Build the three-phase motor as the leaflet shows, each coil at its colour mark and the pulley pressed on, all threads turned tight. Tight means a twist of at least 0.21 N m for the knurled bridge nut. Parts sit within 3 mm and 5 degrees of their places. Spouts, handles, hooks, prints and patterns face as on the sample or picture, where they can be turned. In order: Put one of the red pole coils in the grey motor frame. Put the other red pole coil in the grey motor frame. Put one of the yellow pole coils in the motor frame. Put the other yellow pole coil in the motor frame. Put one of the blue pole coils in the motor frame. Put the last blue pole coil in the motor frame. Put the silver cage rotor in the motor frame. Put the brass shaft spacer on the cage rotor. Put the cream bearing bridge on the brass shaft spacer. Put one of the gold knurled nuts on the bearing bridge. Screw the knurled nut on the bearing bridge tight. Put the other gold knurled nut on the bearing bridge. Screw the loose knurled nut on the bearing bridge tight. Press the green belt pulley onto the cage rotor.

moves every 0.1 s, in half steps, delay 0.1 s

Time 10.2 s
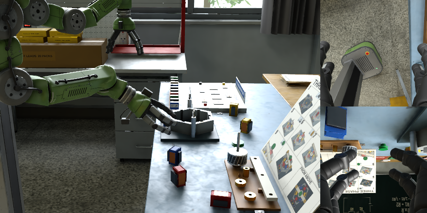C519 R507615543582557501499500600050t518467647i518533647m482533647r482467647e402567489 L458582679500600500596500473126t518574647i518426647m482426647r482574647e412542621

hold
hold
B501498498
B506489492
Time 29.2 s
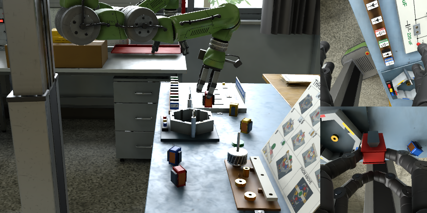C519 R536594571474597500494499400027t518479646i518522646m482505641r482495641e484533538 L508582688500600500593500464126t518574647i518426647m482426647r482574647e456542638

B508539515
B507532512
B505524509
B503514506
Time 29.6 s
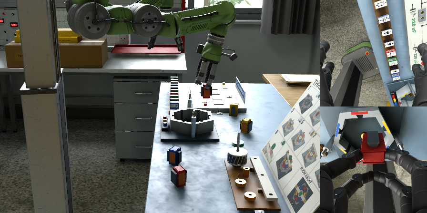C519 R537594592474597499499498400027t518479646i518522646m482505641r482495641e485533555 L503582708500600500595500468126t518574647i518426647m482426647r482574647e454542653

B501506502
R499496494
hold
hold
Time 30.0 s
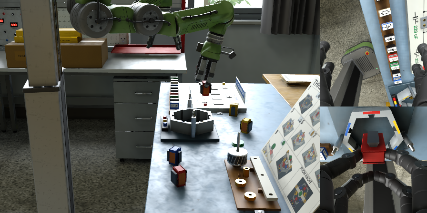C519 R537594595474597499499499400027t518479646i518522646m482505641r482495641e486533557 L503582710500600500595500469126t518574647i518426647m482426647r482574647e454542655

hold
hold
hold
hold
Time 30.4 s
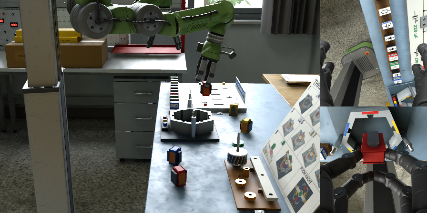C519 R537594595474597499499499400027t518479646i518522646m482505641r482495641e486533557 L503582711500600500595500469126t518574647i518426647m482426647r482574647e454542655

hold
hold
R498516496
R497536499
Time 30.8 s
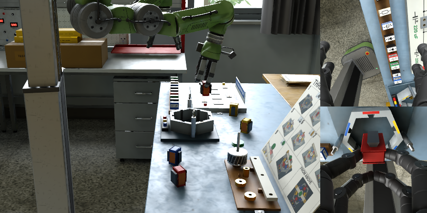C519 R537594595474597499499499400027t518479646i518522646m482505641r482495641e486534557 L503582711500600500595500469126t518574647i518426647m482426647r482574647e454542655

R497556499
R497564499502500499500
R499558498
R499544498
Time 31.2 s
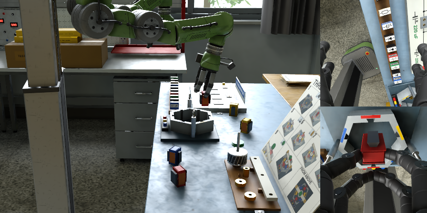C519 R536607595474596499500499400027t518479646i518522646m482505641r482495641e486541557 L503582711500600500595500469126t518574647i518426647m482426647r482574647e454542655

R496528497
R496516497
R499506498
R499500498
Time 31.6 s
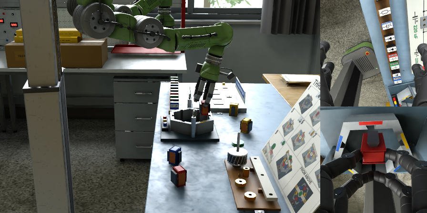C519 R536613595474597499500499400027t518479646i518522646m482505641r482495641e486543557 L503582711500600500595500469126t518574647i518426647m482426647r482574647e454542655

hold
hold
hold
R500500500499498498500
R499504503499496498500
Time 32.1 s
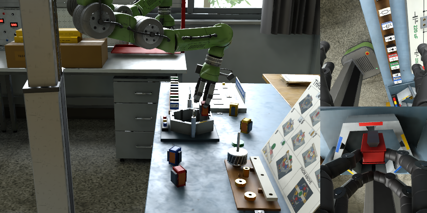C519 R536614595474597499500499400027t518479646i518522646m482505641r482495641e486543557 L503582711500600500595500469126t518574647i518426647m482426647r482574647e454542655

R499506503
R502504499500498500500
R501504497
R501504497
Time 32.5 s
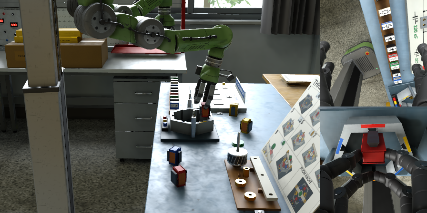C519 R537615596474597498502499400027t518479646i518522646m482505641r482495641e487544558 L503582711500600500595500469126t518574647i518426647m482426647r482574647e454542655

R499504498
R499506498
R499508498
R499508498
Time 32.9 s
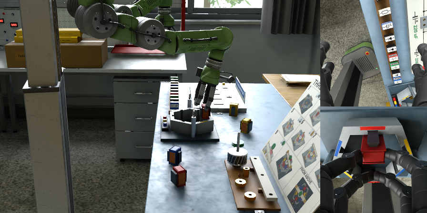C519 R537617596474597498502499400027t518479646i518522646m482505641r482495641e487545558 L503582711500600500595500469126t518574647i518426647m482426647r482574647e454542655

R499508498
R499508498
R499508498
R498508496i500459477
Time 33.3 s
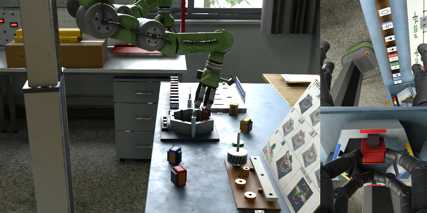C519 R537620596474597498502499400027t518479646i518522646m482505641r482495641e487545558 L503582711500600500595500469126t518574647i518426647m482426647r482574647e454542655

R499508498
R499508498
R497508499
R497508499
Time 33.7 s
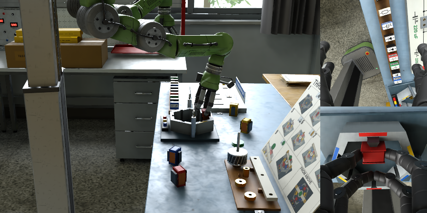C519 R537622596474597498502499400027t518479646i518522646m482505641r482495641e488546558 L503582711500600500595500469126t518574647i518426647m482426647r482574647e454542655

R499508498
R498508496
R498508496
R499506498
